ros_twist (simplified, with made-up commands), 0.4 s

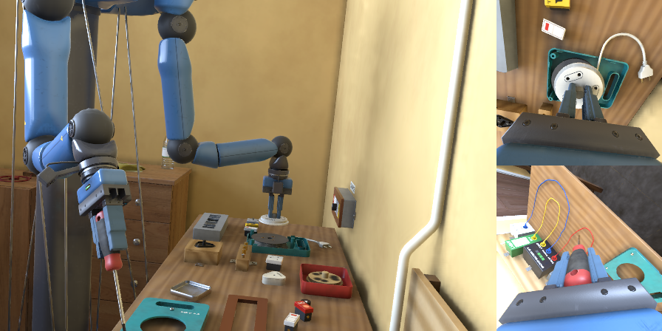R 519 -377 222, 54 -20 -82, -81 14 -57, 33. L 313 492 110, 0 0 -100, 83 56 0, 17. Base. Camera 1152 -934 489, -55 82 -14, 82 57 9

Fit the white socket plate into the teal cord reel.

right_twist: {linear: {x: 0.000, y: 0.000, z: 0.000}, angular: {x: 0.00, y: 0.00, z: 0.00}}
right_gripper: {position: 0.000}
left_twist: {linear: {x: 0.003, y: -0.038, z: -0.045}, angular: {x: 0.00, y: 0.00, z: 0.00}}
left_gripper: {position: 0.000}
cmd_vel: {linear: {x: 0.000, y: 0.000}, angular: {z: 0.000}}
